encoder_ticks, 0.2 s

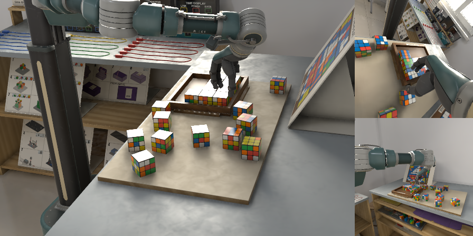R joints 87 30 -96 54 126 -98 -114, 576 -155 97, -1 -1 -100, -73 68 0, 51, tips 15 14 125, 24 80 125, 6 80 126, -10 41 66, -21 39 60. Torso joints 639. Base. Camera 942 -1360 657, -35 82 -46, 93 36 -6
3034,2390,951,2658,3478,934,756,51,15,14,125,24,80,125,6,80,126,-10,41,66,-21,39,60,639,0,0,2048

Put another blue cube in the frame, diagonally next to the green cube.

3024,2442,965,2578,3495,976,816,51,15,15,125,24,79,125,6,80,126,-10,41,66,-21,39,60,640,0,0,2048
